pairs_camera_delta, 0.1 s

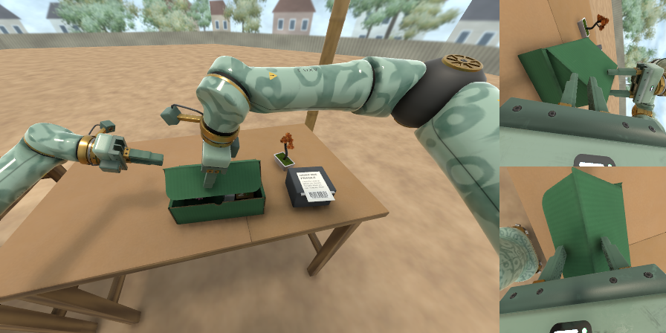R -100 11 404, -33 57 75, -13 -81 57, 61. L -249 -18 453, 90 14 42, 44 -33 -83, 18. Base. Head -12 42. Camera 1173, 0 -74 -67

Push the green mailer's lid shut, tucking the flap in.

R: position x=+0 y=+0 z=+2 rotation rx=+0.1 ry=+0.0 rz=+0.0 grip=-1 | L: position x=+25 y=-26 z=+41 rotation rx=-9.0 ry=-9.8 rz=+5.3 grip=+4 | base forward=+0 left=+0 turn_left=+0.0
